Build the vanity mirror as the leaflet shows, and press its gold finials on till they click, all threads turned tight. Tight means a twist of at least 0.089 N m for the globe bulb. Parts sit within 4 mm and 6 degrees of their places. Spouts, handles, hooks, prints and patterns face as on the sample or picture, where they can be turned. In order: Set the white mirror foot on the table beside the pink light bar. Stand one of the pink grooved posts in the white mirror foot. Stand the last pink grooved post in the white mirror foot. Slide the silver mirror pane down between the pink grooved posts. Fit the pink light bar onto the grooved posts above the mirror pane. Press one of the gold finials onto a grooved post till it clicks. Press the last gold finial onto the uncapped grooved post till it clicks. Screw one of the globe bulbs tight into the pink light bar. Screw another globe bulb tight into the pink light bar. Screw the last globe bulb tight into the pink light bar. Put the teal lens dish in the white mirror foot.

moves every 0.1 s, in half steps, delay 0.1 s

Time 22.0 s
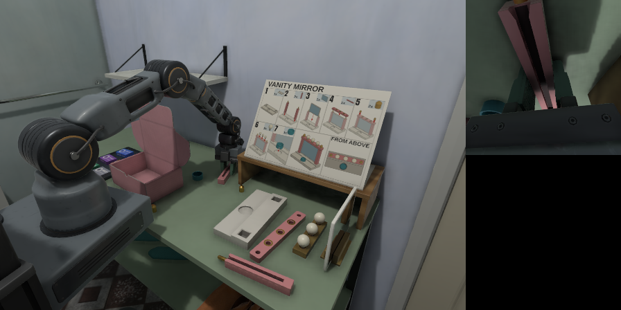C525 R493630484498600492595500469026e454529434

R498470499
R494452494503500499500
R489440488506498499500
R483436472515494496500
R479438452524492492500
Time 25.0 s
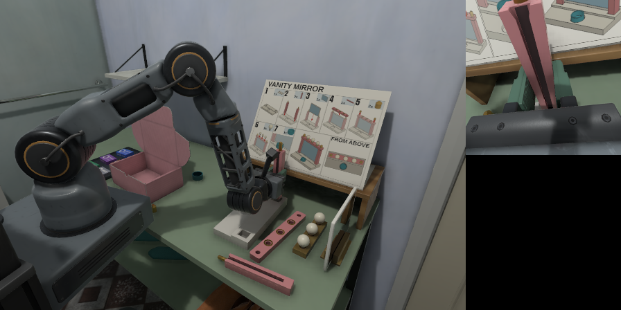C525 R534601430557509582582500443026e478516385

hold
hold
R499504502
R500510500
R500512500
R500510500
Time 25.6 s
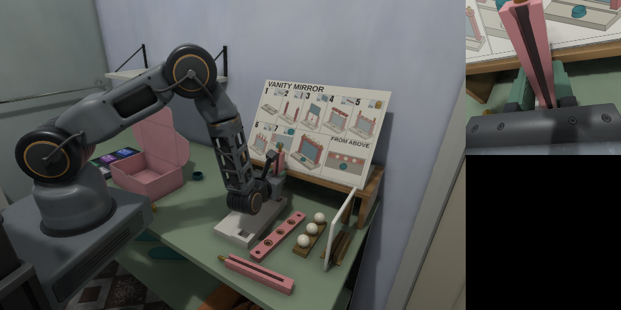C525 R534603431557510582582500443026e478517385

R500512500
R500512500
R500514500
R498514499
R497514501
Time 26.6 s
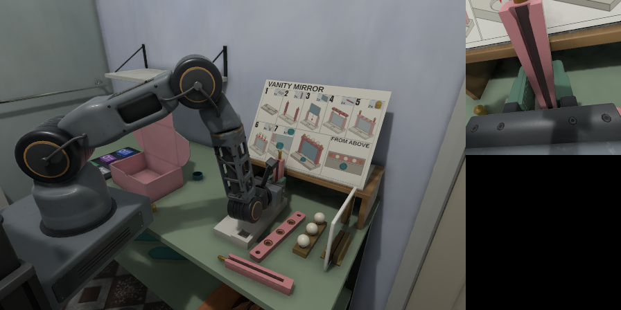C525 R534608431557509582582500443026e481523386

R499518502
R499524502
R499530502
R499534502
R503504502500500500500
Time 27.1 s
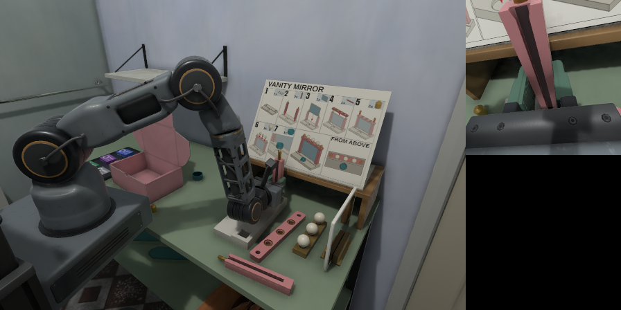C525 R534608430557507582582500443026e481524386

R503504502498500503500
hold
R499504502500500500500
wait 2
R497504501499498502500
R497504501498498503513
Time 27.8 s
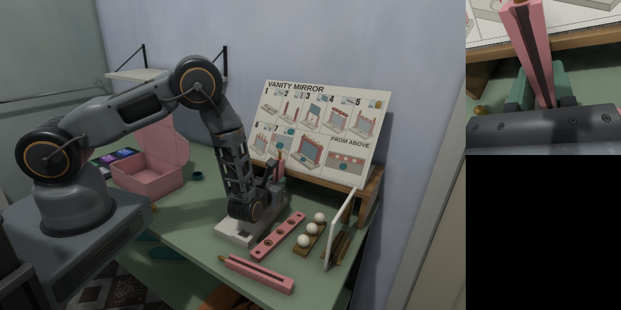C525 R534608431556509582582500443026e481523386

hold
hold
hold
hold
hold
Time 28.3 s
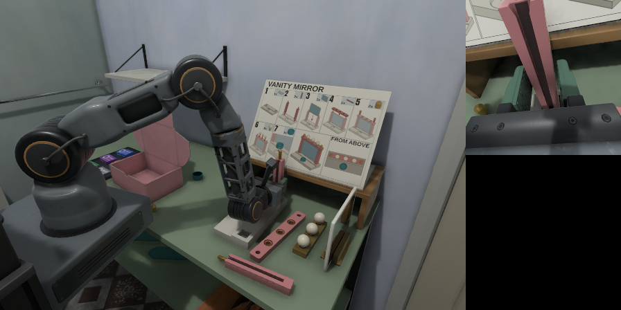C525 R534609431556510582583500444039e481523386

R500498500
R500486500
R500468500
R500448500
R498436499498500499504
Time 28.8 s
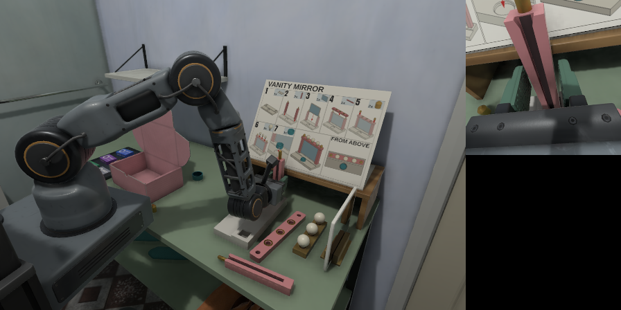C525 R534604431556510582583501444039e478517385

R498440496497494501500
R496454492498488503500
R495472487498480503500
R491486482493474503500
R486496474491460503500
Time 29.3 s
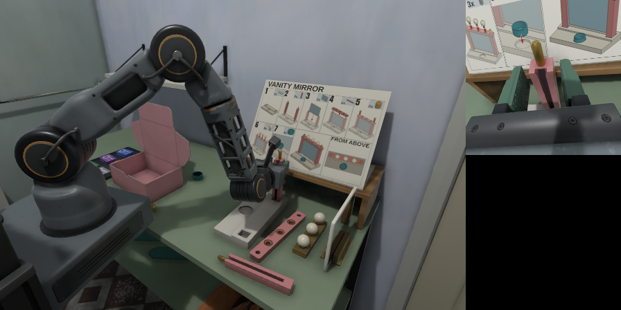C525 R533593429549513586587501451043e474509382

R479500467488446504500
R472508459483432503500
R467516456479422503500
R463520455477418499500
R463522455476416496500
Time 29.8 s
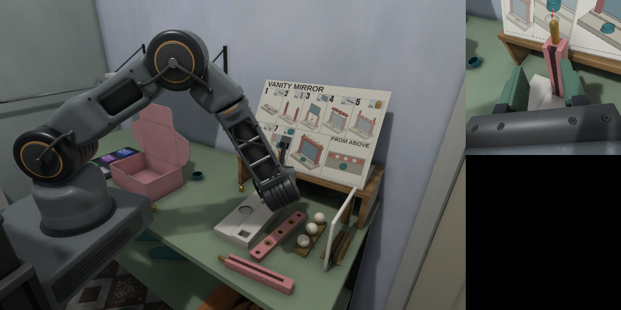C525 R527594420500526597600500500043e476512373

R461522457478414493500
R464522456481414489500
R463520455483414486500
R465520455484414484500
R468520454488412482500
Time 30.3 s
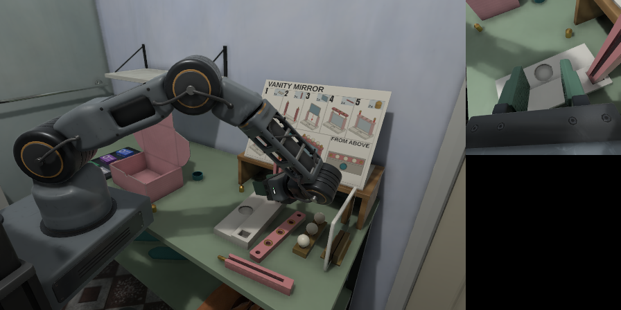C525 R517600406435548559567500574043e482524376

R474520453491412482500
R476518453496412485500
R478516454499412487500
R483516454500412490500
R485514454501410491500
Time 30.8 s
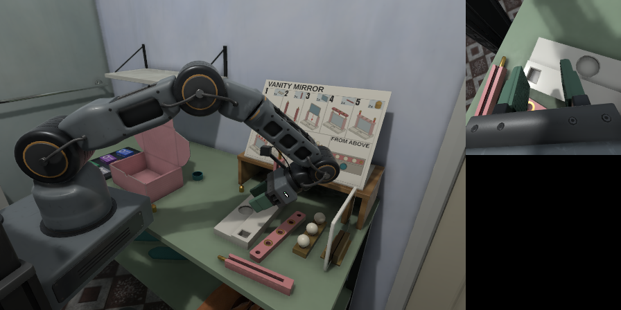C525 R511604393421561496496500600043e481524386

R489514456503410495500
R490512457503412495500
R492514458503410495500
R494514459505410496500
R494514462506410499500
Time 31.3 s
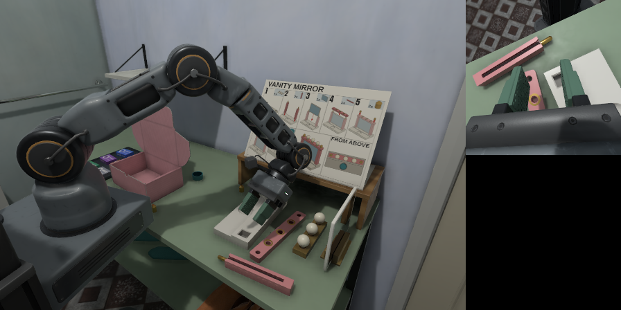C525 R509608382450566443426501567043e475514393

R496512463506410499500
R495512465506410499500
R496514466506412499500
R498514467507412500500
R499512470506414502500
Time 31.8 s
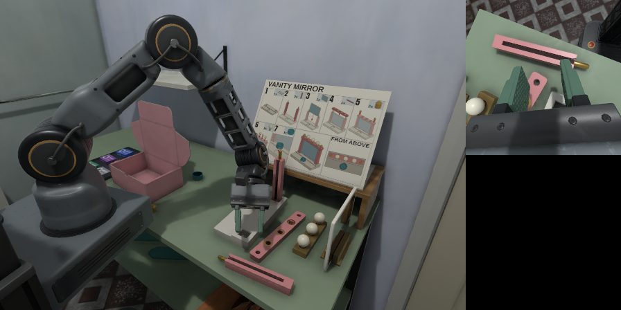C525 R508611372506569428400501493043e465502393

R496510473505418503500
R496510478503424502500
R496510481504432501500
R497510483503438502500
R496508488503446502500
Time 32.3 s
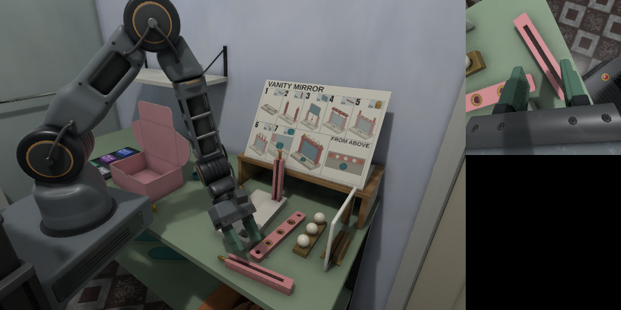C525 R507614366547573450427501431043e462496385

R497506491503456502500
R497504493502468501500
R499502494500480500500
hold
R501500498500498500500
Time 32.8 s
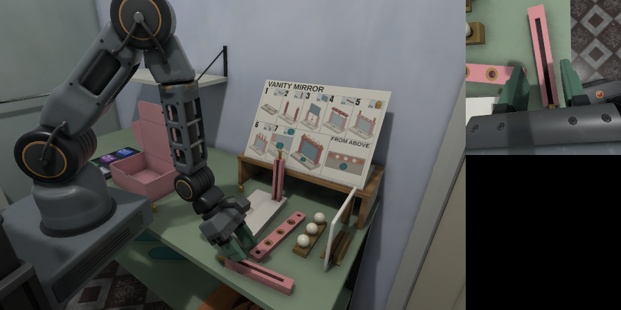C525 R506616363559574468451501413043e462495378

hold
hold
R498510503
R494520506
R491530506
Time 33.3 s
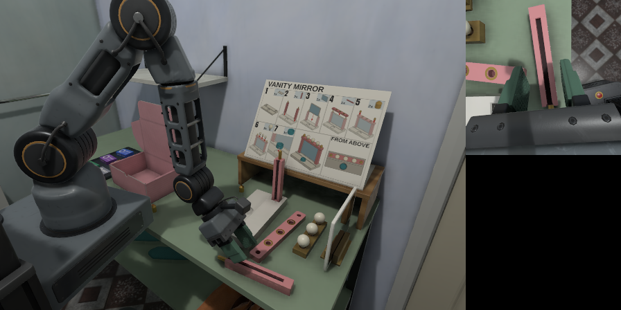C525 R506617364559574468451501413043e463497379

R491534506
R492534504
R495530504
R498526503
R499520502
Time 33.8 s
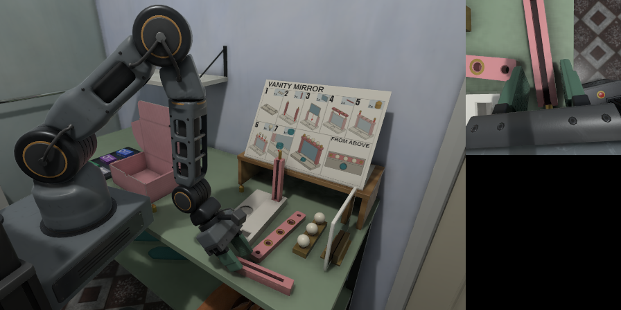C525 R504625365559574468451501413043e469503380

R500512500
hold
hold
hold
R498500499498498499460
R498500499498498499460
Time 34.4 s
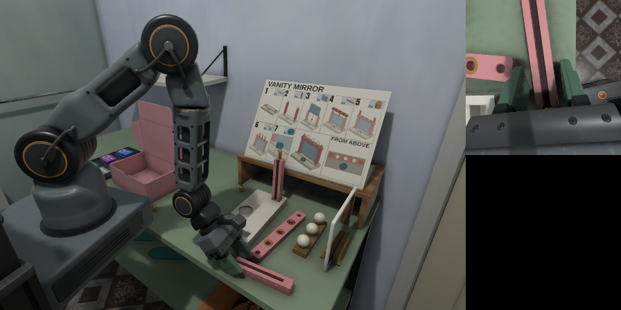C525 R504627365559574468451501413043e471506381

R500502500500500500460
hold
R500500500
R500498500500500500467
hold
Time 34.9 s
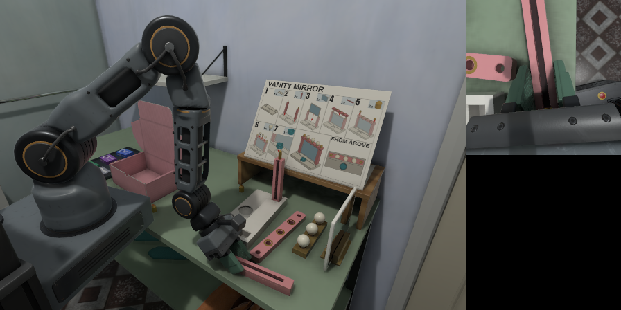C525 R504628365559574468452501413026e472506381

R500500500
R500492500
R500476500
R500462500502504501500
R502452501502512504500
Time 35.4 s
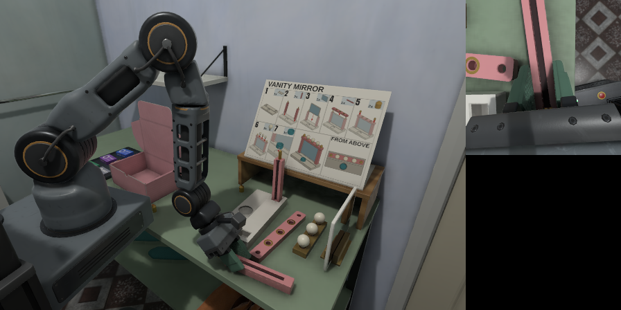C525 R504624365559574468451501413026e468501380

R502454504504522508500
R501462506506534509500
R503470507509542511500
R502476508509546511500
R499480509512552511500
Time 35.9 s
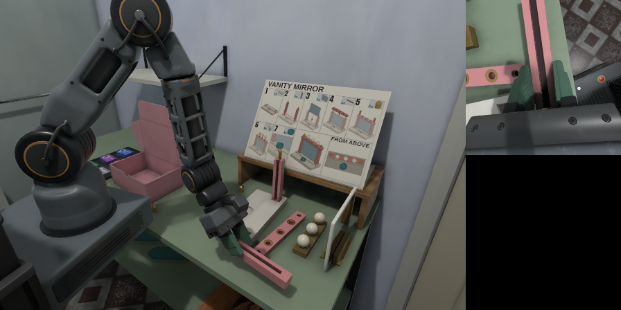C525 R504615366545579459433501426026e459493382

R496484509515554510500
R497484512518560510500
R495484514519568508500
R496482517523576506500
R495482518527580504500
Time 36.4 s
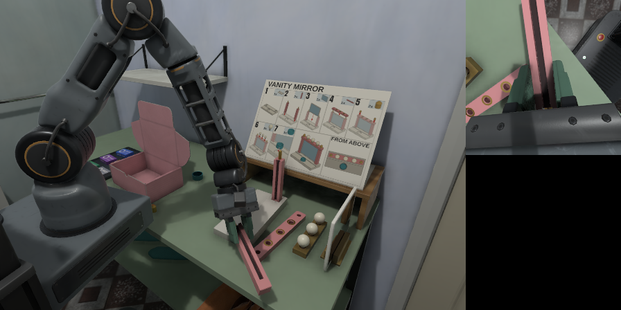C525 R504610368516588456405502469026e456491383

R495482521527584499500
R497482522527584496500
R502480523527584492500
R503480521525582488500
R503480521522584486500
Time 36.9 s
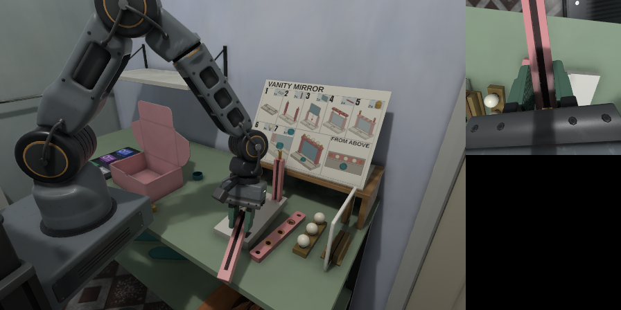C525 R504605374491598481413502550026e455489378

R504478522520584482500
R508480520515582478500
R507478519511582476500
R508478517510582475500
R509478516505582475500
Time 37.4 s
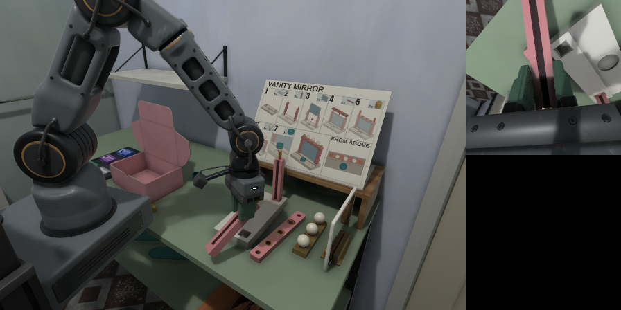C525 R505599380503600499472502596026e447484376

R508482513501574477500
R507484512500566478500
R506484509496560481500
R504484508494556484500
R504486508494554484500
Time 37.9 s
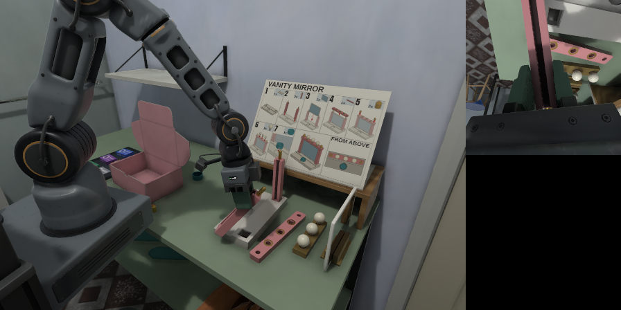C525 R507594383522597492534500594026e441482379

R504486505491554484500
R504486505488558485500
R504484508487564484500
R503482507484572484500
R503480507478578485500
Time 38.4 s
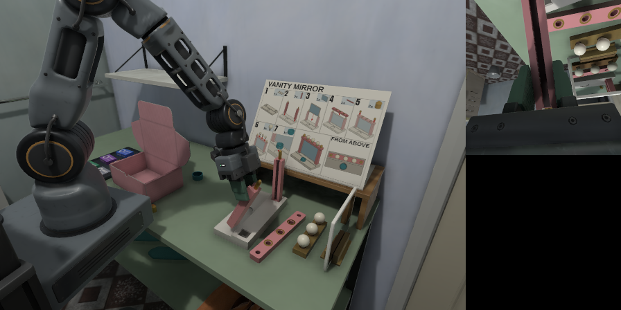C525 R508591384525593473573500569026e440482382

R500480507475582488500
R498480511472584491500
R496482509472584495500
R495484511473582501500
R495488511473578504500
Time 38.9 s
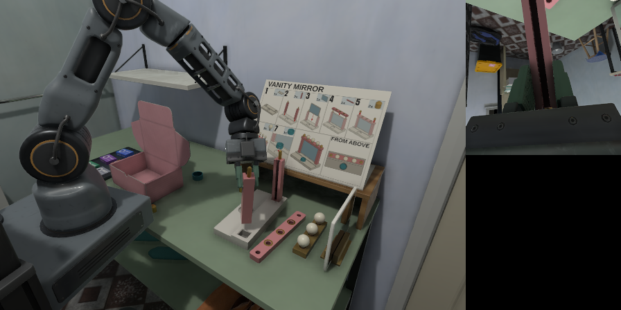C525 R508586387501581442600500502026e449488391

R494496513477568506500
R493510510483554508500
R496524507488540507500
R498532503492526504500
R499532502
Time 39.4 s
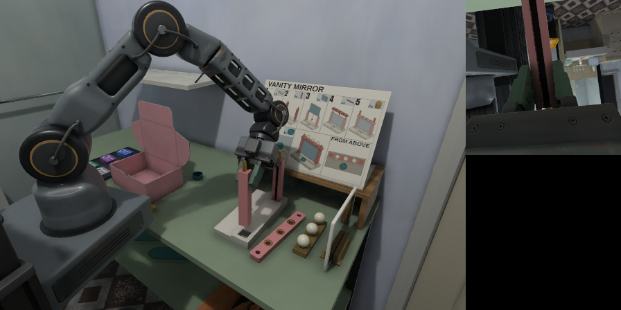C525 R506588389461568438584500446026e465502396

R499524502
R500510500
R500504500500500500500
hold
hold
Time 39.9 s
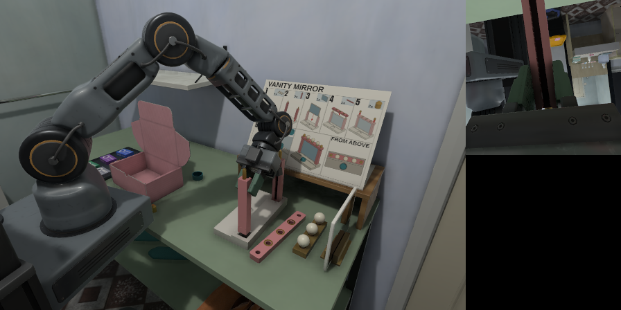C525 R506592390459568439583500444026e466504396

R500500500
R500506500
R500510500
R500512500
R498510499501500498500
R498510499
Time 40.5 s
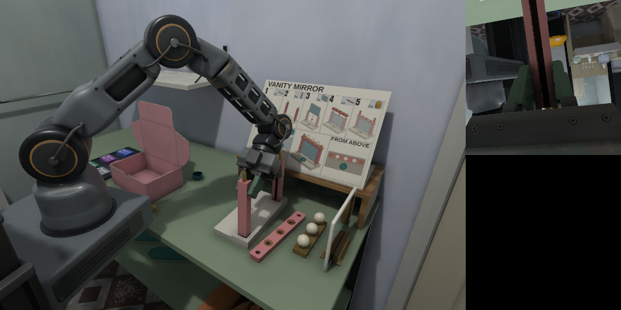C525 R506594390459568439583500444026e467505397

R500512500
R500514500
R498514499
R499514497
R499516497
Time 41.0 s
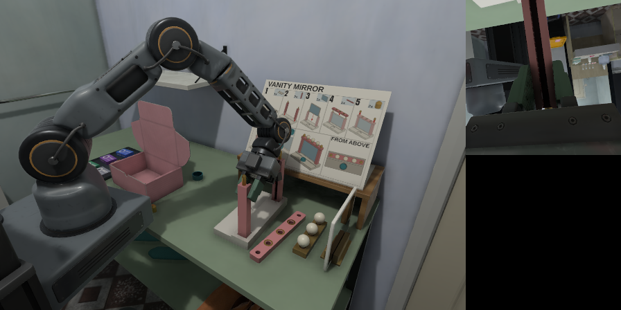C525 R506597390459568439583499444026e468506397

R498516499
R498514499
R498514499
R499516497
R498522496
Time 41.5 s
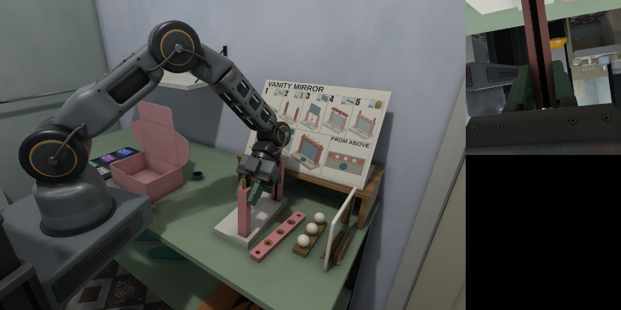C525 R506599390459568439583499444026e469507397

R498526496
R498530496
R496534495
R501502498
hold
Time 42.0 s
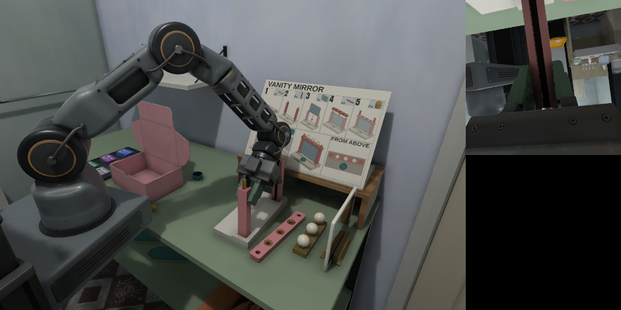C525 R506599390459568439583499444026e469508397

hold
hold
hold
hold
R498500499500502500500
R498500499500502500513
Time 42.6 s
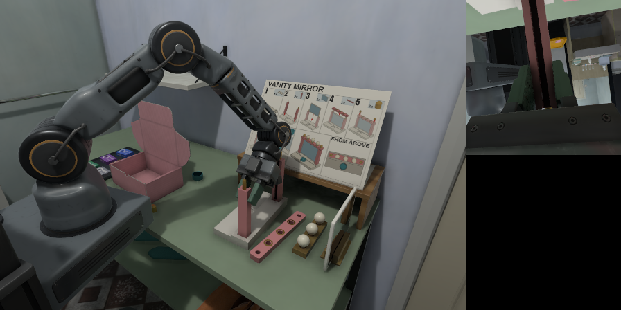C525 R506599389459568439582499443026e469507397

hold
hold
hold
hold
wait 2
R500488500
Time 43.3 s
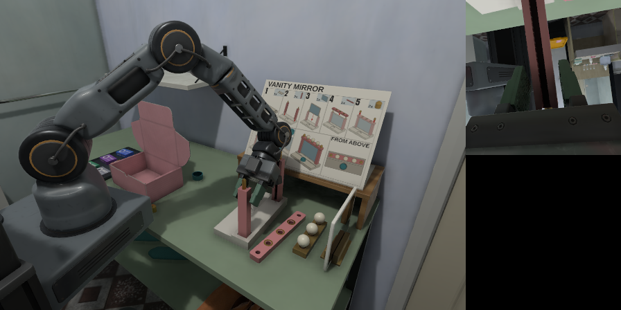C525 R506599389458568440582499443039e469507397

R500472500
R500452500
R500440500
R502444501
R503458502501500498484
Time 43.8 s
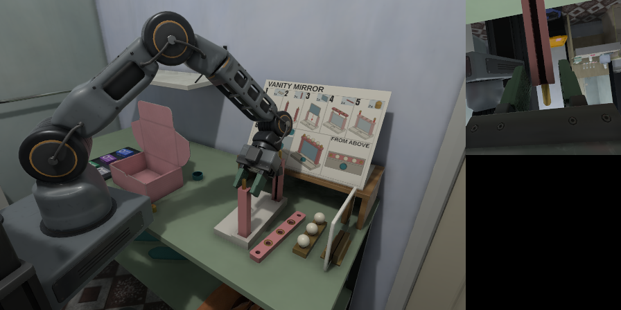C525 R506588389459568440582499443039e464501395

R509470501502502497500
R515476503505502496500
R523484501508502496500
R530488501510502492500
R542492499514502490500
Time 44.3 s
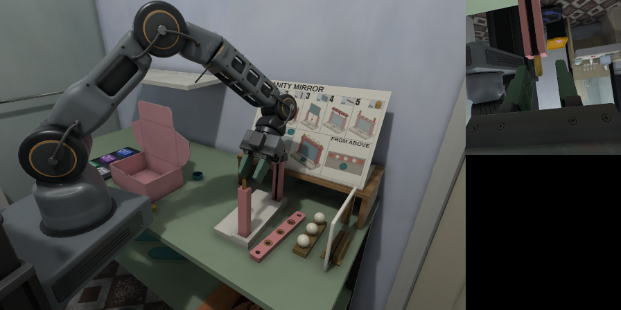C525 R510581390460572443581499442024e463499393

R554496495518502488500
R576502488524502482500
R593506483529500479500
R608508479535500473500
R619512477539502471500
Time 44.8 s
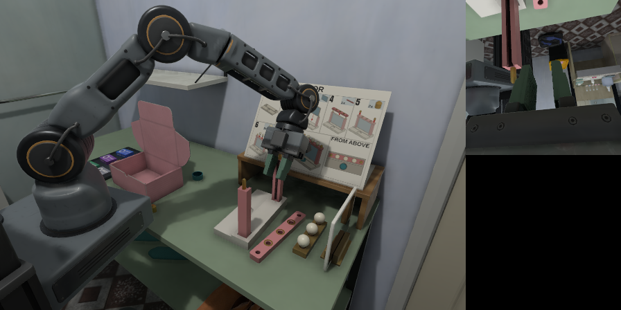C525 R526581388469585458580499441023e467502389

R622514476539502471500
R622514476539502471500
R604512479534500475500
R587510482527500477500
R561506488518500483500
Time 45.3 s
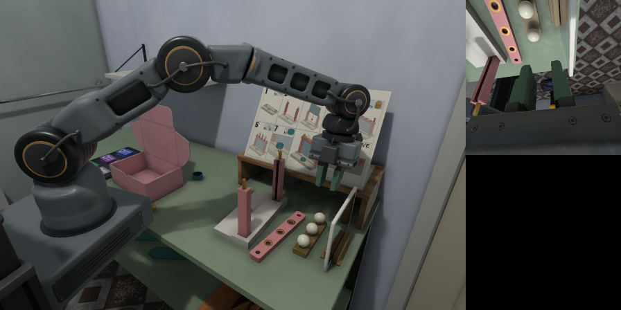C525 R558584381494599492580500439023e479518378

R539504493512500489500
R518502498506500494500
hold
hold
hold
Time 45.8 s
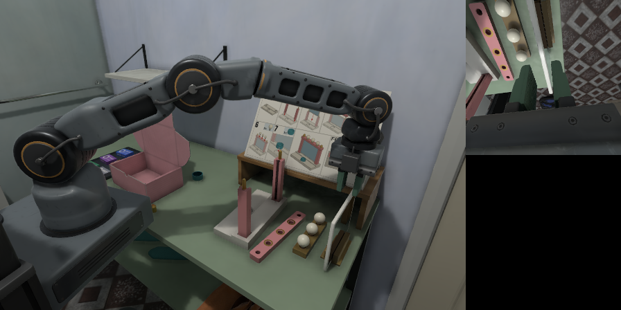C525 R566585380500600499579499439023e482522377

R500516500
R500532500
R500544500
R500546500501500498500
R499544502
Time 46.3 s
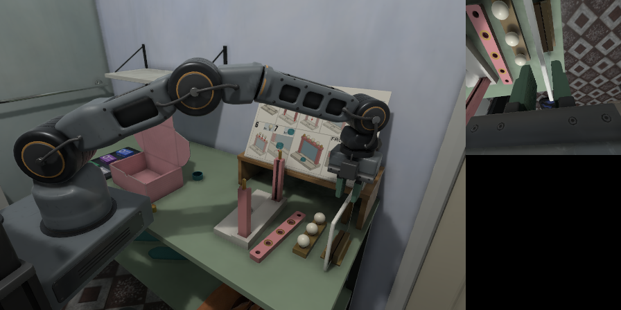C525 R566592380500600499579499439023e482525377

R498540499
R500534500
R500528500
R500516500
hold
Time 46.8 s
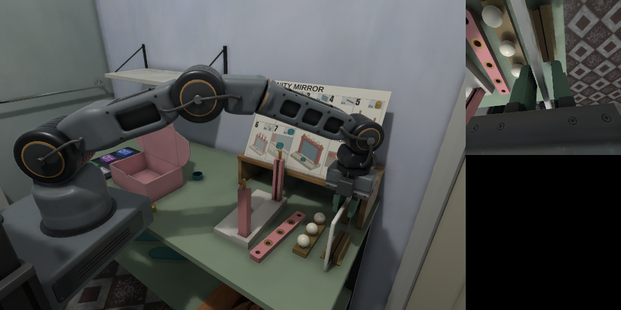C525 R566600380501600500579499439023e483527377

hold
R500500500500500500477
hold
hold
hold
hold
